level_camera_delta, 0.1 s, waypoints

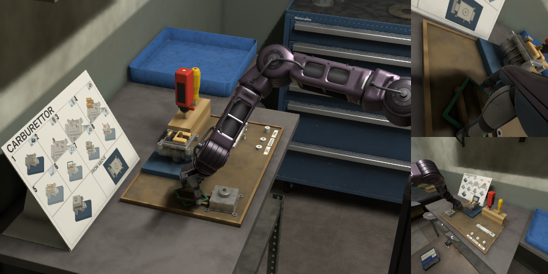R -25 1077 1458, 0 100 0, -46 0 89, 50, tips 12 -5 105, 12 80 106, 6 36 59, -8 34 53, -18 33 48. Base. Camera 2002, 1 53 85, 100 -1 0

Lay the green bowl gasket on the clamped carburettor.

R500500500500500500486t500508501i500492501m500500496r500500498l500500498 B500500500
